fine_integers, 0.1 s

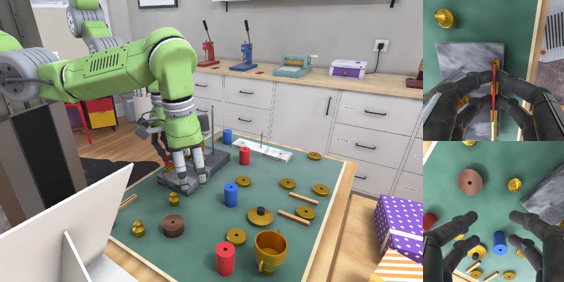R 559 -148 113, 9 5 -100, -48 88 0, 40, tips 19 -28 147, 18 28 146, -18 28 147, -18 -28 147. L 449 -19 78, 7 -2 -100, -95 29 -8, 0, tips 18 7 146, 18 -6 145, -18 -6 145, -18 7 146. Base. Camera 738 -568 424, -27 85 -45, 96 29 -1
55914,-14773,11337,-7585,29504,387,4007,1893,-2774,14687,1842,2833,14640,-1842,2831,14688,-1842,-2772,14652,44913,-1893,7761,-18385,24877,-970,0,1842,721,14613,1842,-630,14547,-1842,-617,14530,-1842,746,14602,0,0,0

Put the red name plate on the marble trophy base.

55907,-14746,11349,-7584,29498,379,4011,1891,-2773,14692,1842,2825,14646,-1842,2854,14690,-1842,-2870,14607,44874,-1863,7026,-18375,24856,-1030,0,1842,-661,13918,1842,975,13748,-1842,889,13826,-1842,-1130,13595,17,-5,0
